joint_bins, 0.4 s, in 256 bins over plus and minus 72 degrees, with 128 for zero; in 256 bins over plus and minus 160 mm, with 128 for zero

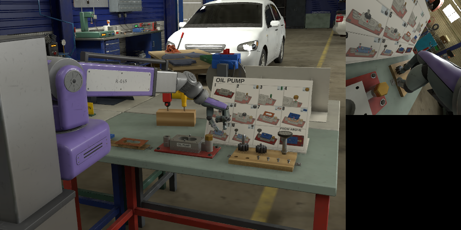R joints 19 80 100 -41 -55 54, 642 -312 109, -8 -18 -98, 51 -85 11, 2, tips 16 32 121, 16 63 122, 6 36 86, -8 31 78, -18 32 70. Torso joints 659. Base. Camera -775 -639 563, 90 34 -27, 34 -94 -3

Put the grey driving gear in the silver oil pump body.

134 128 121 138 145 92 28 128 128 128 128 128 128 128 128 128 128 128 127 128 128 128 128 128 128 128
